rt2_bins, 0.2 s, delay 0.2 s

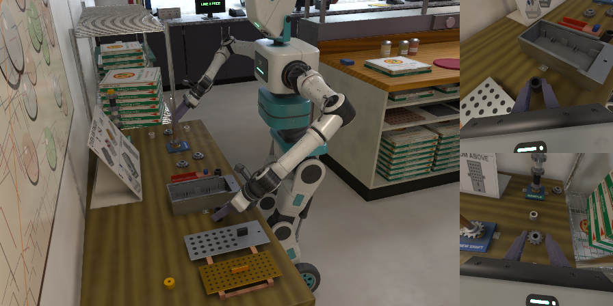R 532 -308 75, 71 5 -71, 7 -100 0, 50. L 434 497 32, 55 -43 -71, -62 -79 0, 27. Base. Camera 583 1548 818, -16 -87 -46, -98 20 -3

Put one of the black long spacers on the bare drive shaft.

0 128 128 128 128 128 128 156 132 106 151 128 128 125 255 128 128 128
